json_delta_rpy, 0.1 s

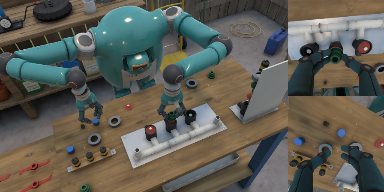R 348 -304 952, 1 1 -100, -47 88 0, 24, tips 0 -21 145, 12 20 147, -12 20 147. L 486 14 961, -2 -1 -100, -12 -99 1, 25, tips 0 21 145, 12 -20 146, -12 -21 147. Base. Camera 1012 -249 1725, -65 19 -73, 37 93 -9

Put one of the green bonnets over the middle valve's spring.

{"right": {"position": {"x": -8.9, "y": -14.7, "z": -3.1}, "rotation": {"roll": -0.1, "pitch": 0.0, "yaw": 3.4}}, "left": {"position": {"x": -0.3, "y": 0.1, "z": -1.6}, "grip": 0.08}}
